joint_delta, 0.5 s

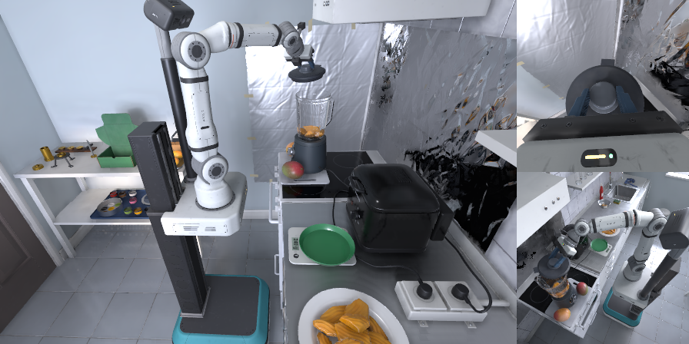R joints -38 -5 99 -150 -39 -42, 442 385 520, 39 70 -60, 89 -46 4, 49. Torso joints 590. Base. Camera 331 -857 736, -9 85 -52, 100 7 -5

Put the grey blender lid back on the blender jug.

R500606459494482488490 B500500500
